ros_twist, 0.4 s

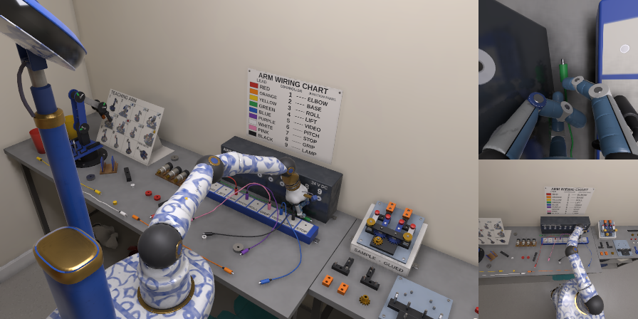R 742 -63 835, 30 -23 -93, -75 54 -38, 24, tips 0 28 102, 14 7 147, -14 7 147. Base. Camera -380 -598 1841, 67 52 -53, 62 -79 1

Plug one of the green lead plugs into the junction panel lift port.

twist: {linear: {x: 0.002, y: 0.007, z: -0.035}, angular: {x: 0.00, y: 0.00, z: 0.00}}
gripper: {position: 0.023}
thumb: {thumb_x: 0.000, thumb_y: 0.000, thumb_z: 0.000}
index: {index_x: 0.000, index_y: 0.000, index_z: 0.000}
middle: {middle_x: 0.000, middle_y: 0.000, middle_z: 0.000}
cmd_vel: {linear: {x: 0.000, y: 0.000}, angular: {z: 0.000}}
